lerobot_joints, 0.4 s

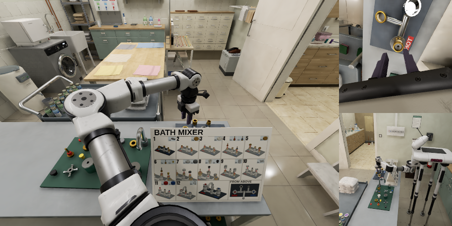R joints -43 105 90 103 75 86 2, 730 -86 999, 1 -1 -100, -88 -48 0, 35. Torso joints 662. Base. Camera 254 0 1461, 75 0 -66, 0 -100 0
{"j1.pos": -42.8, "j2.pos": 105.4, "j3.pos": 90.5, "j4.pos": 103.3, "j5.pos": 75.2, "j6.pos": 85.6, "j7.pos": 1.5, "grip.pos": 32, "t1.pos": 662.2, "forward.pos": 0.0, "left.pos": 0.0, "turn_left.pos": 0.0}

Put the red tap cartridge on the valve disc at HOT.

{"j1.pos": -57.8, "j2.pos": 105.3, "j3.pos": 88.3, "j4.pos": 104.6, "j5.pos": 74.7, "j6.pos": 87.6, "j7.pos": 14.7, "grip.pos": 32, "t1.pos": 662.2, "forward.pos": 0.0, "left.pos": 0.0, "turn_left.pos": 0.0}
